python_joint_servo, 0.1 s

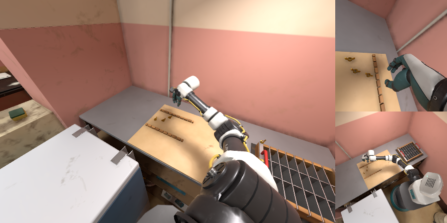R joints 20 60 86 46 -69 20, 492 -606 145, 3 0 -100, 92 -40 3, 28, tips 15 25 124, 24 68 125, 6 68 125, -10 40 66, -21 39 59. Torso joints 358. Base. Head -45 38. Camera 67 -68 630, 53 -56 -64, -71 -70 2
arm.servo_j([0.348, 1.042, 1.495, 0.802, -1.212, 0.352])
arm.gripper.move(0.028)
arm.move_thumb(0.015, 0.025, 0.124)
arm.move_index(0.024, 0.068, 0.125)
arm.move_middle(0.006, 0.068, 0.125)
arm.move_ring(-0.010, 0.040, 0.066)
arm.move_little(-0.021, 0.039, 0.059)
torso.move(0.358)
base.move(0.000, 0.000, 0.000)
head.move(-0.794, 0.665)

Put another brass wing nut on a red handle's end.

arm.servo_j([0.388, 1.005, 1.490, 0.811, -1.234, 0.271])
arm.move_thumb(0.015, 0.025, 0.125)
arm.move_index(0.024, 0.069, 0.125)
arm.move_ring(-0.010, 0.040, 0.065)
arm.move_little(-0.021, 0.039, 0.060)
